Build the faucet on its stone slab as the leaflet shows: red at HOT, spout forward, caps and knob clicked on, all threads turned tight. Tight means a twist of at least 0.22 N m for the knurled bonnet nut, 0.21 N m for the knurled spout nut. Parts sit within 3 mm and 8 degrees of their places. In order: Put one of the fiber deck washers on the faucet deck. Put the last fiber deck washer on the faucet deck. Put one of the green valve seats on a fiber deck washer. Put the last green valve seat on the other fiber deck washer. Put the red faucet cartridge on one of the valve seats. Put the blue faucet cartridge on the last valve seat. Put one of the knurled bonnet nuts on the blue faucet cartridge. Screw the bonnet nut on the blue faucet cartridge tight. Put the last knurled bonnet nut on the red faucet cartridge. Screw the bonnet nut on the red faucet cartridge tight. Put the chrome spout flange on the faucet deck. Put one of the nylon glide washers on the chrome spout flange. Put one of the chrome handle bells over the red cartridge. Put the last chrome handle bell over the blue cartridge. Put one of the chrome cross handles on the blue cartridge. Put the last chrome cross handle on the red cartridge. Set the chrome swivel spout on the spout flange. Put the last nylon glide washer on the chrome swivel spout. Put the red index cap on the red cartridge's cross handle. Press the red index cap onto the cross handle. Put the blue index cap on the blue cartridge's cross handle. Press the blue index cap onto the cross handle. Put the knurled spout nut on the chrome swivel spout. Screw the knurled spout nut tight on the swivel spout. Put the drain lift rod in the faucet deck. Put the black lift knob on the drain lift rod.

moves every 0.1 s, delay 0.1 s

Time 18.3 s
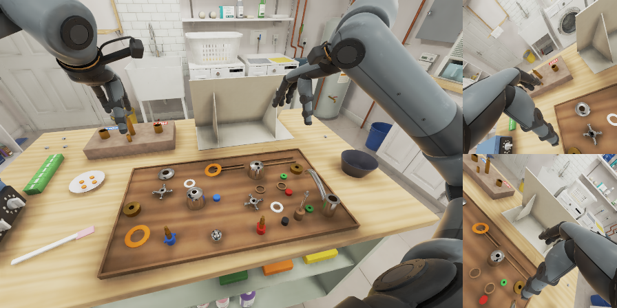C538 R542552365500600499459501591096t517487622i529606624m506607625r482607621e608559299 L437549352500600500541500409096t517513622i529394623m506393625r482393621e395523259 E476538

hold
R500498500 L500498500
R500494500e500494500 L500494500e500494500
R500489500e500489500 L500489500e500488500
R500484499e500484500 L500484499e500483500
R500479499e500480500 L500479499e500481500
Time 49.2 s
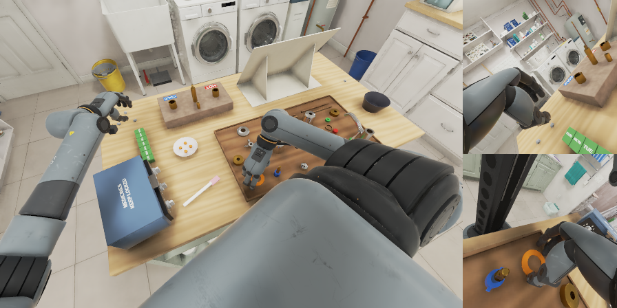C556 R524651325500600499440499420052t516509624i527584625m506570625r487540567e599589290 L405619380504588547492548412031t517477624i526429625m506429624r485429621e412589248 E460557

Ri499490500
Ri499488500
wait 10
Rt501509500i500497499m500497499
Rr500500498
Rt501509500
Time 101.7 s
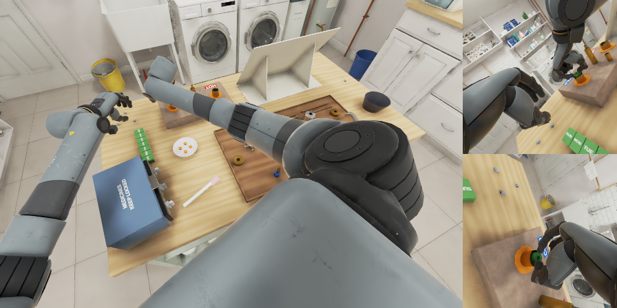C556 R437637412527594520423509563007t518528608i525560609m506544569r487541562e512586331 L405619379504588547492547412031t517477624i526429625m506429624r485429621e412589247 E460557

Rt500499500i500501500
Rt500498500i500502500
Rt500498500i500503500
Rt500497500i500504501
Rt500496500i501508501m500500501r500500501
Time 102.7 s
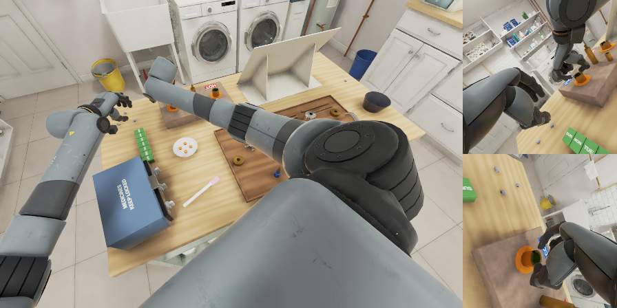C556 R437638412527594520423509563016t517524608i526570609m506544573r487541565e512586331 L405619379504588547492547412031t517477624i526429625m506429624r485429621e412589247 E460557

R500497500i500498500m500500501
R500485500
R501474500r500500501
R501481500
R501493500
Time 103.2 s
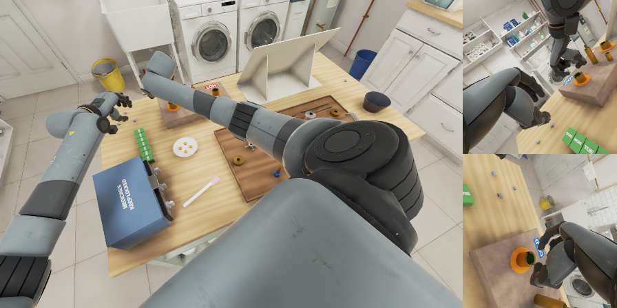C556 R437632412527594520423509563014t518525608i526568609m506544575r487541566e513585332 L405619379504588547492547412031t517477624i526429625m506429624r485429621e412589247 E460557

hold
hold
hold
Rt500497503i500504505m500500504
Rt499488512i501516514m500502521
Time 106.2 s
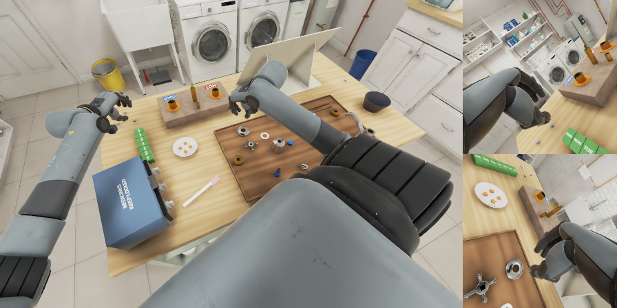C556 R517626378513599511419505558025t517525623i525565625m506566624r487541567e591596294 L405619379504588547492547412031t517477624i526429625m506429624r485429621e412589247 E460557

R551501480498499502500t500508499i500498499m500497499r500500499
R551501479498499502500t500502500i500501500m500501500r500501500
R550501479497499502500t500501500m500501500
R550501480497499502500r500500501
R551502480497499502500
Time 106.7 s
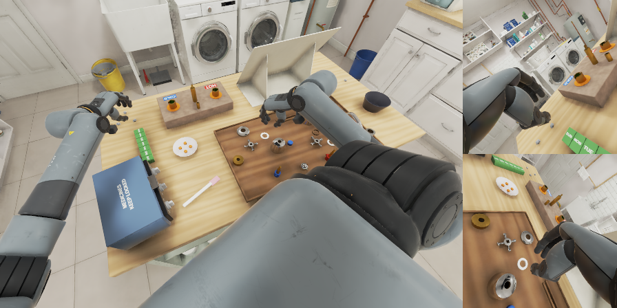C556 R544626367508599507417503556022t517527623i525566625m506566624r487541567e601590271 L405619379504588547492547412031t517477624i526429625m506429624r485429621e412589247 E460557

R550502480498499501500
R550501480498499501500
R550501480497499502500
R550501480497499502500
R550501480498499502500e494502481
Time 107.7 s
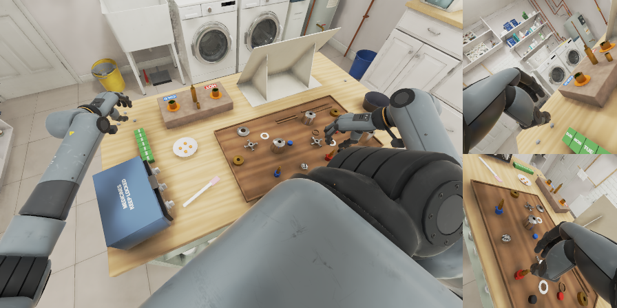C556 R593629346500600501415499553022t517527623i525566625m506566624r487540567e600587250 L405619379504588547492547412031t517477624i526429625m506429624r485429621e412589247 E460557

hold
hold
hold
R500500500499500500500
hold
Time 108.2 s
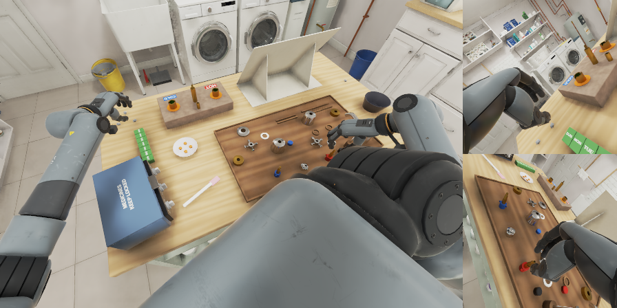C556 R596633345500600501415499553022t517527623i525566625m506566624r487540567e600587249 L405619379504588547492547412031t517477624i526429625m506429624r485429621e412589247 E460557

R500505501
R500514501
R500520501
R500520501
R500518501
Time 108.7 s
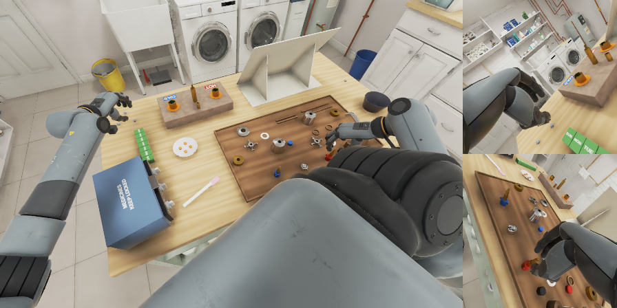C556 R596639345500600500415500553022t517527623i525566625m506566624r487540567e598589250 L405619379504588547492547412031t517477624i526429625m506429624r485429621e412589247 E460557

R500517500
R500513500
hold
hold
R500500499t500503500i500497500m500498500
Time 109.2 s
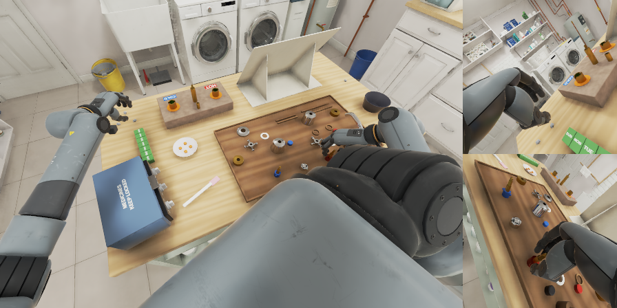C556 R596645346500600500415500553022t517527623i525566625m506566624r487540567e597591251 L405619379504588547492547412031t517477624i526429625m506429624r485429621e412589247 E460557

Rt500505500i499494500m500495500
hold
Rt500504500i499494500m500495500
Rt500504500i499494500m500495500
Rt500504500i499494500m500495500
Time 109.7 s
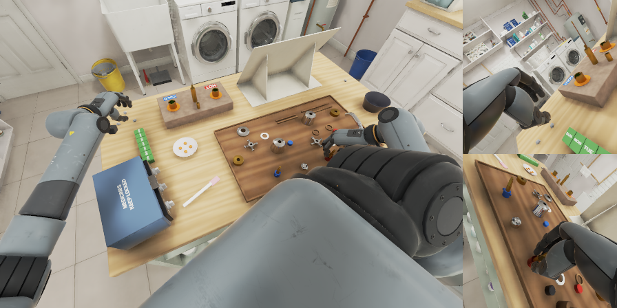C556 R596645345500600500415500553011t517533623i525559625m506560625r487540567e597591251 L405619379504588547492547412031t517477624i526429625m506429624r485429621e412589247 E460557

Rt500504500i499493499m500495500
Rt500499500i500498499m500495500
Rt500501500i500497499m500499500
Rt501512497i499494498m500497498r500500498
Rt502522492i499490496m500493495r500500497
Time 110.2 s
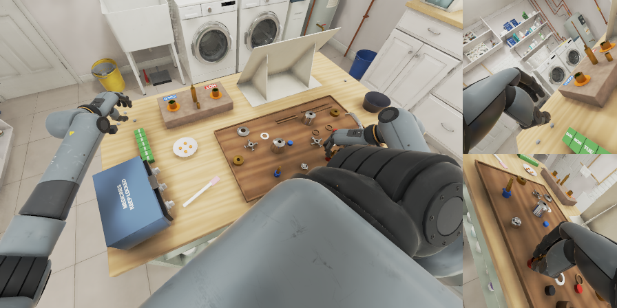C556 R596645345500600500415500553006t517533624i524555625m506555625r487540567e597591251 L405619379504588547492547412031t517477624i526429625m506429624r485429621e412589247 E460557

hold
Rt503519493i499489496m500491496r500500497
Rt503517494r500500497
Rr500500497
Rr500500497
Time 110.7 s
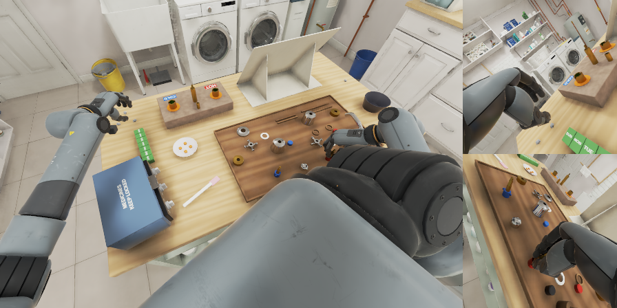C556 R596645345500600500415500553002t516537623i524554625m506556624r487540563e597591251 L405619379504588547492547412031t517477624i526429625m506429624r485429621e412589247 E460557

hold
R500499500r500500497
R499491500
R497483502500501500500
R486480510500506500500r500501498
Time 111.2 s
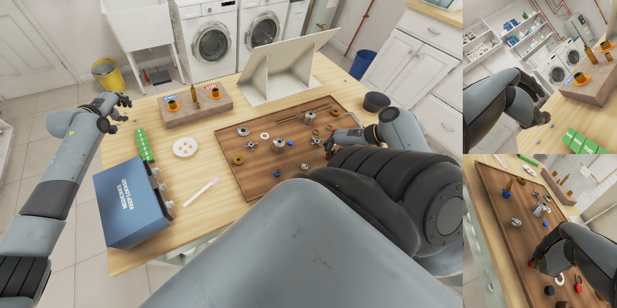C556 R596644345500600500415500553002t517536623i524554625m506555625r487541559e598590250 L405619379504588547492547412031t517477624i526429625m506429624r485429621e412589247 E460557

R474481519500512500500
R465486525500515500500
R461491529500517500500r500502499
R459493531501518500500t503519493i499489496m500490495
R459493530501519500500t503521491i499488495m500489494
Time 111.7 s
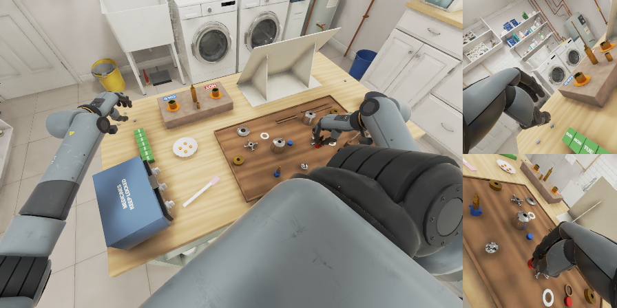C556 R582636356500600499428501570002t517536623i524554625m506555625r487542557e597593254 L405619379504588547492547412031t517477624i526429625m506429624r485429621e412589247 E460557

R459493529500519500500t503524490i499487494m500488493
R460493530500518500500t504525489i499486494e484521527
R460493530501518500500
R459494530501519500500
R459494530500519500500
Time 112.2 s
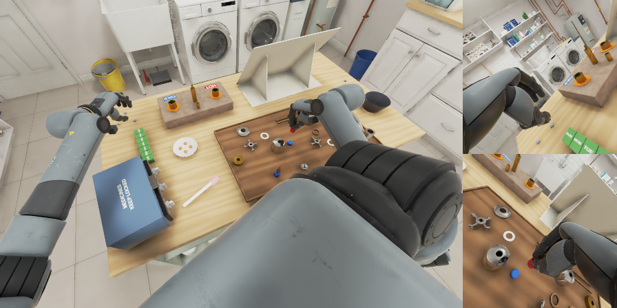C556 R558632374500600500460501591001t517537623i524554625m506555624r486543556e587604271 L405619379504588547492547412031t517477624i526429625m506429624r485429621e412589247 E460557

R459493530500518500500
R460493530501518500500
R460494530501519500500
R460494530500519500500
R460494530500518500500
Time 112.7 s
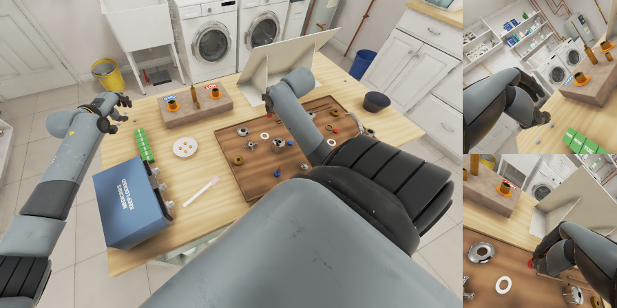C556 R535629391500600500494500600001t517537623i524554625m506555624r486543556e571611293 L405619379504588547492547412031t517477624i526429625m506429624r485429621e412589247 E460557

R459493530500518500500
R459493530500518500500
R460494530501518500500
R460494529501518500500
R460494529500518500500
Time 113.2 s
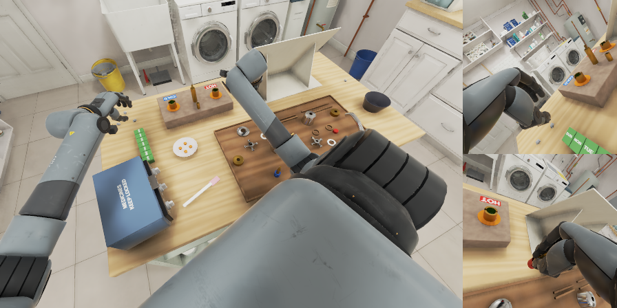C556 R516626406500600500525500597001t517537623i524554625m506555624r486543556e552610310 L405619379504588547492547412031t517477624i526429625m506429624r485429621e412589247 E460557

R459494530500518500500
R459494530500518500500
R460494529500518500500
R462497528500517500500
R464499525501515500500
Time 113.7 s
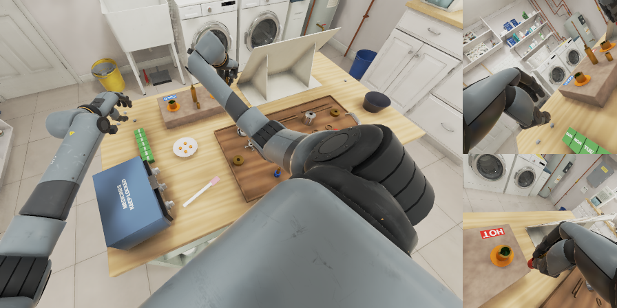C556 R492622424501600499559500581001t517537623i524554625m506555624r486543556e520591330 L405619379504588547492547412031t517477624i526429625m506429624r485429621e412589247 E460557

R475508517501510500500e469464514
R489518507501505501500
R499518502
R501510500500500501500t503523490m500487493
Rt503520492i499487495m500488494
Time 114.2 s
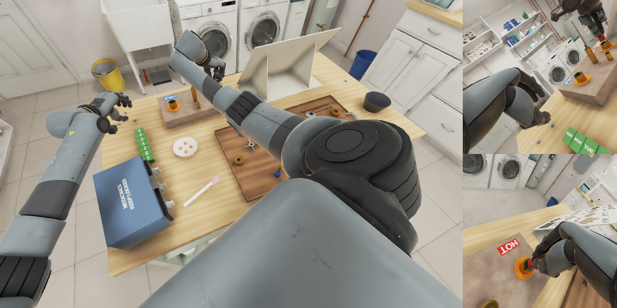C556 R483627431501600500569499572001t517537623i524554625m506555624r486543556e511581334 L405619379504588547492547412031t517477624i526429625m506429624r485429621e412589247 E460557

Rt502516494i499490496m500490495
hold
Rt502517494
R500500499501499500500
R499500498503498498500
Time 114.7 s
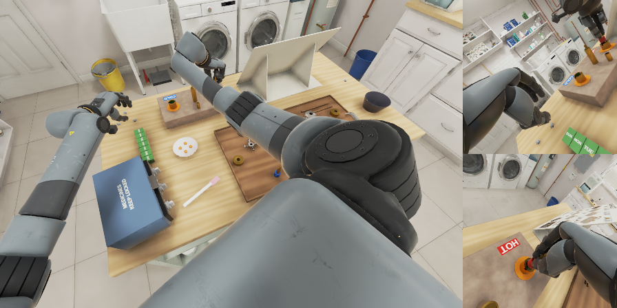C556 R483627431501600500569499573002t517536623i524554625m506555624r486543556e511582333 L405619379504588547492547412031t517477624i526429625m506429624r485429621e412589247 E460557

R499501497505497496500
R499502498
R499505499
R500506501
R500505500
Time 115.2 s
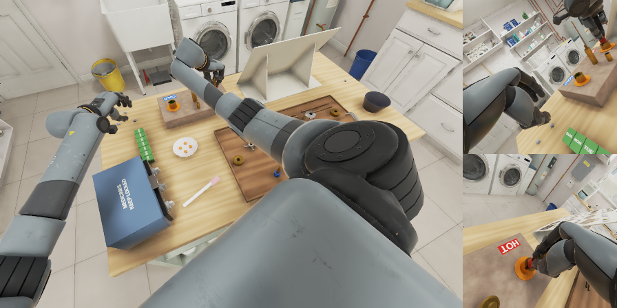C556 R483629430504600505566493574002t517536623i524553625m506555624r486543556e512585332 L405619379504588547492547412031t517477624i526429625m506429624r485429621e412589247 E460557

R500502500
hold
hold
R500501500500506500500
R500503500500511500500
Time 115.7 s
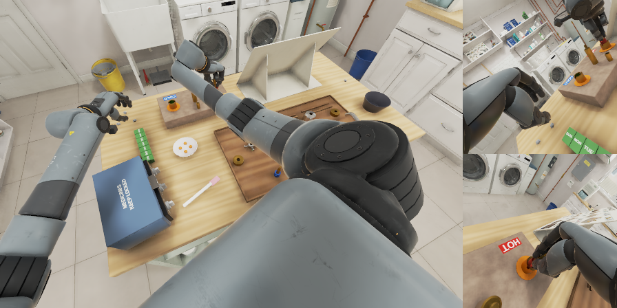C556 R483630430504600505567493574002t517536623i524553625m506555624r486543556e511583332 L405619379504588547492547412031t517477624i526429625m506429624r485429621e412589247 E460557

R499503500500511500500t503519493i499490496
R499503500500510500500t503518494
R500502500500506500500t503519493
R500502499
R500502499500497500500t502518493i499491496m500491495
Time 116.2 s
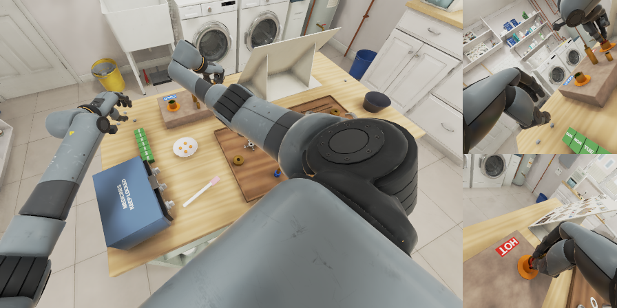C556 R483632430505600504578493562002t517536623i524553625m506555624r486543556e504575333 L405619379504588547492547412031t517477624i526429625m506429624r485429621e412589247 E460557

R500501500500494500500
R501501500500492500500t503520493i499489496m500489495
R501501500500492500500t503522491i499488495m500488494
R500501499500492500500t502520493i499489496m500489495
R500501499500492500500t503522492i499487495m500488494
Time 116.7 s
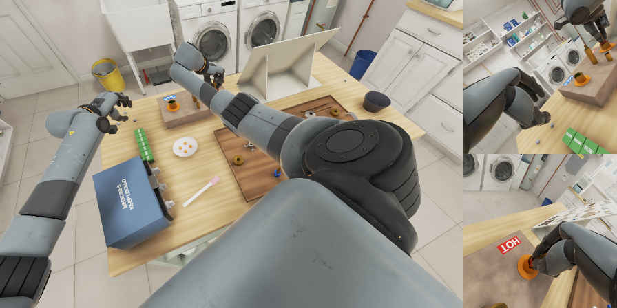C556 R483632430505600505570493571001t517537623i524554625m506555624r486543556e510583332 L405619379504588547492547412031t517477624i526429625m506429624r485429621e412589247 E460557

R500499500500493500500t502517494i499490496m500491495
R500499500500493500500
R500499499501492500500
R500499499501492500500
R501499500500492500500
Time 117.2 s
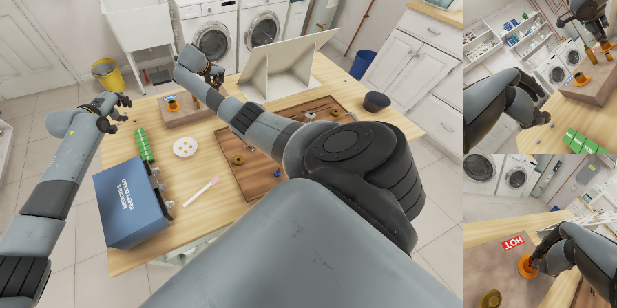C556 R483632430504600506561493579002t517536623i524554625m506555624r486543556e515588331 L405619379504588547492547412031t517477624i526429625m506429624r485429621e412589247 E460557

R501500500500494500500
R500501500500500500500
R500501500500506500500
Rt501518493i499489496m500491495
R500501500500502500500t500517494
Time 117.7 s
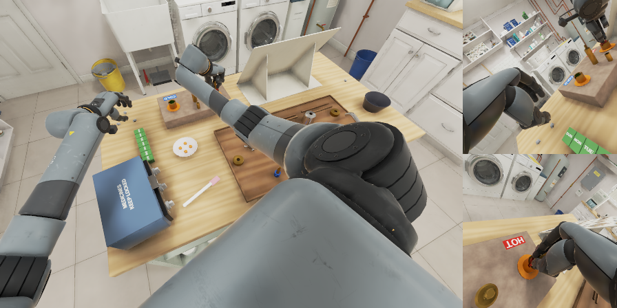C556 R483633430504600506558493581002t518536623i524554625m506555624r486543556e515588331 L405619379504588547492547412031t517477624i526429625m506429624r485429621e412589247 E460557

hold
hold
hold
R500500500t500513496i499492497m500493497
Rt500505499i500497499m500498499
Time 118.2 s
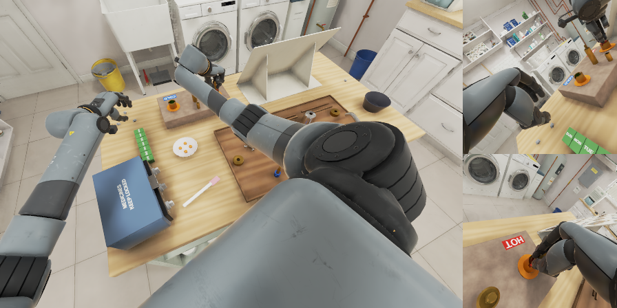C556 R483633430504600506559493580002t517536624i524554625m506555624r486543556e515588331 L405619379504588547492547412031t517477624i526429625m506429624r485429621e412589247 E460557

Rt500499500i500501500m500501500
Rt500499500i500501500m500501500
Rt500498500i500502500m500502500
Rt500498500i500502500m500502500
Rt500495499i501509500m500506499r500499502
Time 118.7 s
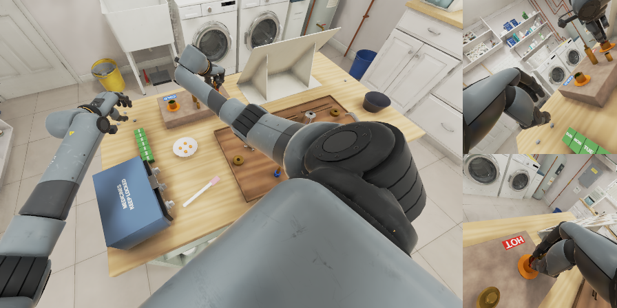C556 R483633430504600506559493580006t517534624i524556625m506557625r486543556e515588331 L405619379504588547492547412031t517477624i526429625m506429624r485429621e412589247 E460557

Rt500492500i501510499m500510500r500499505
Rt500494500i501509499m500508500r500499505
Rt500498500i500504499r500499505
Ri500501500r500499505
Rr500499505
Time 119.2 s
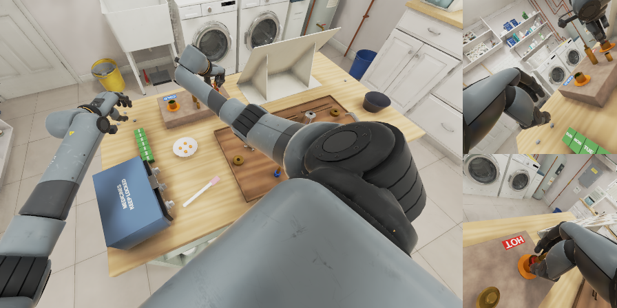C556 R483633430504600506559493580023t517527624i525566624m506566624r487542561e515588331 L405619379504588547492547412031t517477624i526429625m506429624r485429621e412589247 E460557

R500497499r500499504
R500484499m500499500
R501470499
R504465494500496500500
R507470488499491500500
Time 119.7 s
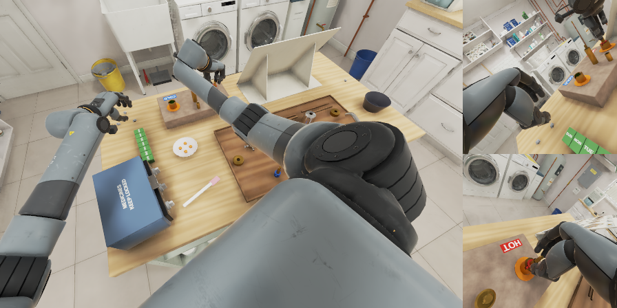C556 R483626430504600506559493580022t517528623i525566625m506566624r487540567e516588331 L405619379504588547492547412031t517477624i526429625m506429624r485429621e412589247 E460557

R512485481499486499500
R515496476499482499500
R517502474499481499500
R517503474499481499500e537521482
R516504473498481499500e536518482
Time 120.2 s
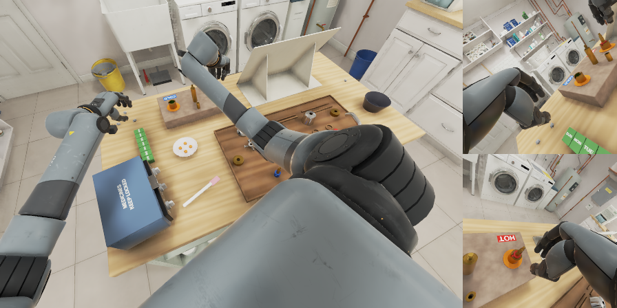C556 R490619418503600506532493594022t517528623i525566625m506566624r487540567e535602323 L405619379504588547492547412031t517477624i526429625m506429624r485429621e412589247 E460557

R516503473498480499500
R516503474498480499500
R516502474499481499500
R516503474499481499500
R516503474499481499500
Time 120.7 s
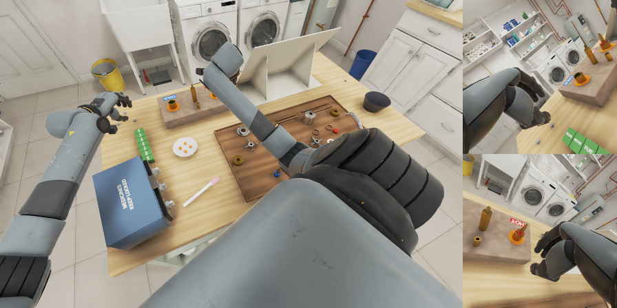C556 R499620404503600505496495600022t517528623i525566625m506566624r487540567e552609312 L405619379504588547492547412031t517477624i526429625m506429624r485429621e412589247 E460557

R515503474498481499500
R516502474498481500500
R516502474499481500500
R516503474499481499500
R516503474499481499500
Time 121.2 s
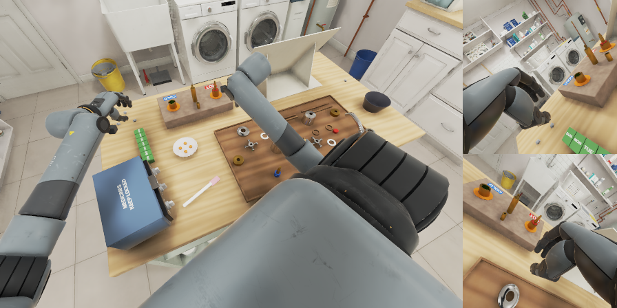C556 R506621391502600504464497593022t517528623i525566625m506566624r487540567e565610302 L405619379504588547492547412031t517477624i526429625m506429624r485429621e412589247 E460557

R516503475498481500500
R516503474498481500500
R515502474499481500500
R516502474499481499500
R516503474499481499500
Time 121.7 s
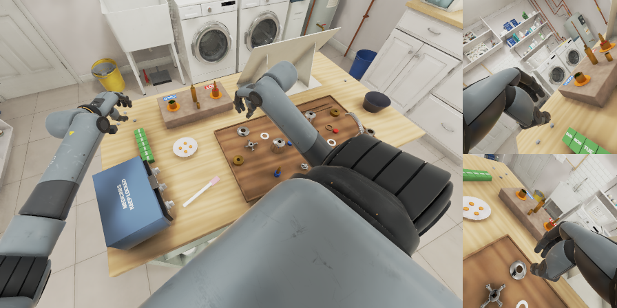C556 R516623375502600503431499572022t517528623i525566625m506566624r487540567e581607288 L405619379504588547492547412031t517477624i526429625m506429624r485429621e412589247 E460557

R516503475499481500500
R516503475498480500500
R516503474498481499500
R516503474499481499500
R516503474499481500500
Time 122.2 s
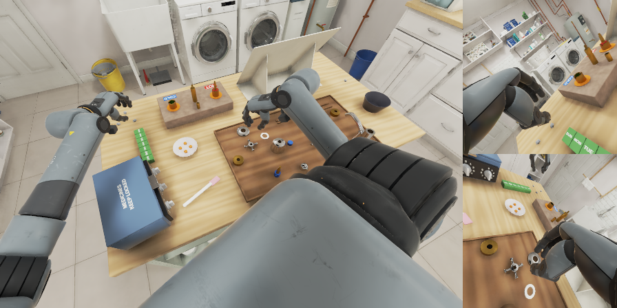C556 R524624363502600503411500546022t517528623i525566625m506566624r487540567e589602280 L405619379504588547492547412031t517477624i526429625m506429624r485429621e412589247 E460557

R516503474498481500500
R516503475498481500500
R516503475498481499500
R516503475499481499500
R516503474499481500500
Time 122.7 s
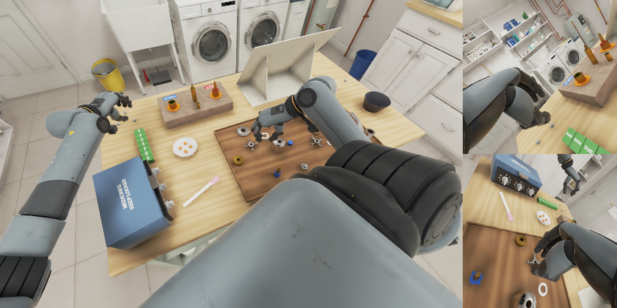C556 R532625349501600502401501512022t517528623i525566625m506566624r487540567e595597272 L405619379504588547492547412031t517477624i526429625m506429624r485429621e412589247 E460557

R517503474498481500500
R517504474498481499500
R516504475499481499500
R516505476499481500500
R513512480499485500500
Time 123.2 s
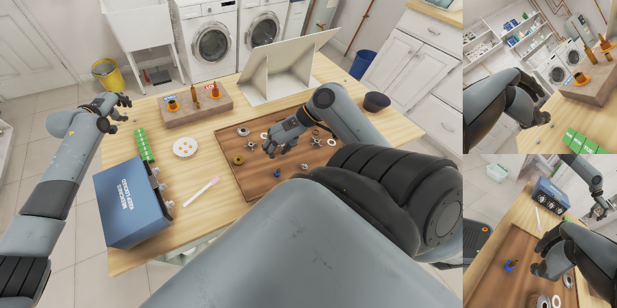C556 R541627333500600501404500472022t517528623i525566625m506566624r487540567e600591263 L405619379504588547492547412031t517477624i526429625m506429624r485429621e412589247 E460557

R509518487499490500500
R504513494
R501505498499499499500
hold
hold
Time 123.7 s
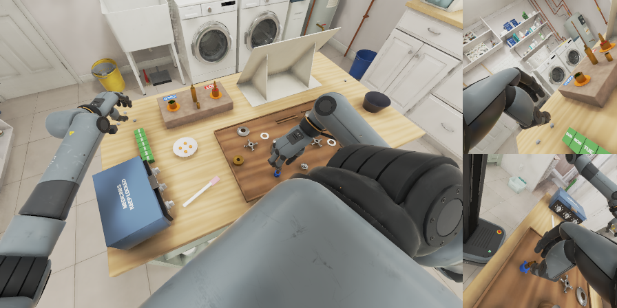C556 R545632328500600500408500460022t517528623i525566625m506566624r487540567e601590261 L405619379504588547492547412031t517477624i526429625m506429624r485429621e412589247 E460557

R498510501
R497520502
R497523502
R498520501
R499518500
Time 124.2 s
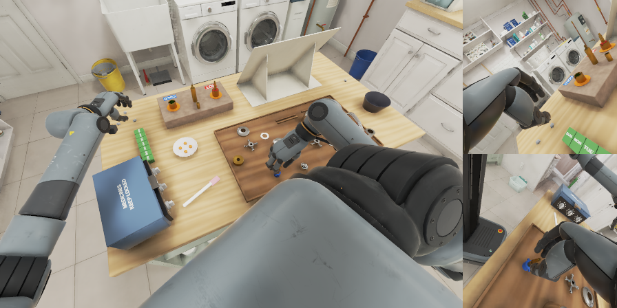C556 R544640329500600500408500460022t517528623i525566625m506566624r487540567e599591262 L405619379504588547492547412031t517477624i526429625m506429624r485429621e412589247 E460557

R500516500
R500510500
hold
hold
Rt499502500i500498500m500498500
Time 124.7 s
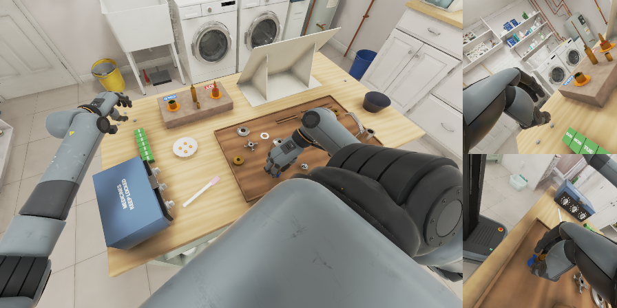C556 R543646329500600500408500460022t517528623i525566625m506566624r487540567e599592262 L405619379504588547492547412031t517477624i526429625m506429624r485429621e412589247 E460557

Rt499504500i500495500m500495500
Rt500504500
Rt500504500i500495500m500495500
Rt500504500i500495500m500495500
Rt500504500i500495500m500495500
Rt500504500i500495500m500495500
